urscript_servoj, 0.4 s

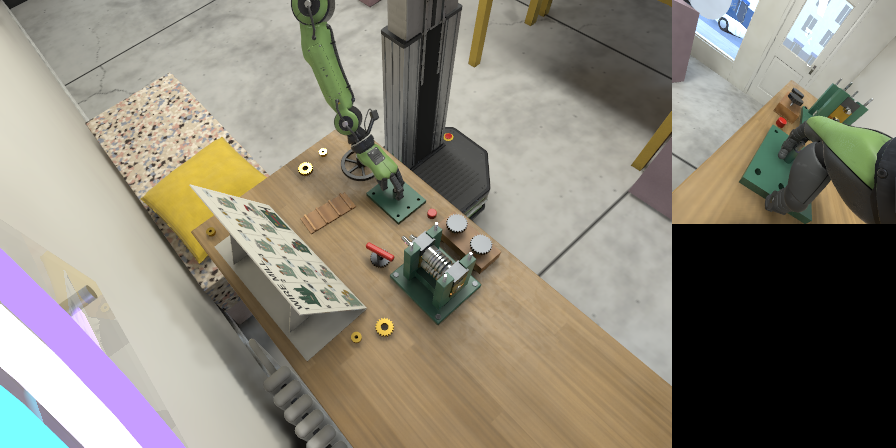R joints -43 53 81 10 53, 258 -485 23, 17 0 -98, 98 1 17, 59, tips 15 8 125, 23 72 124, 5 92 126, -10 43 56. Torso joints 894. Base. Camera 794 -960 1071, -45 24 -86, 63 77 -11
servoj([-0.7532, 0.9260, 1.4099, 0.1659, 0.9224])
rq_move(99)
set_thumb([0.015, 0.008, 0.125])
set_index([0.023, 0.072, 0.124])
set_middle([0.005, 0.092, 0.126])
set_ring([-0.010, 0.043, 0.056])
set_torso([0.894])
set_base([0.000, 0.000, 0.0000])

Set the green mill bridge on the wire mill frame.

servoj([-0.7484, 0.9177, 1.4100, 0.1613, 0.9140])
rq_move(144)
set_thumb([0.017, 0.044, 0.117])
set_index([0.022, 0.067, 0.123])
set_middle([0.006, 0.063, 0.119])
set_ring([-0.010, 0.043, 0.057])
set_torso([0.937])
set_base([0.000, 0.000, -0.0003])
